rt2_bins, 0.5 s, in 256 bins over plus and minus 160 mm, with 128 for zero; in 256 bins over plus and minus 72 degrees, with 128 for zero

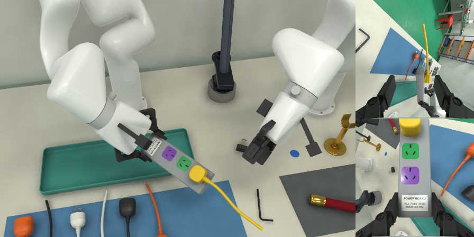R 368 -235 177, 0 65 -76, 64 -58 -50, 59. L 438 12 221, 50 -56 -66, 47 -47 75, 74. Camera 889 -179 848, -67 2 -74, 2 100 0

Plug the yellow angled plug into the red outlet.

0 111 54 109 119 108 163 112 112 177 133 148 135 137 42
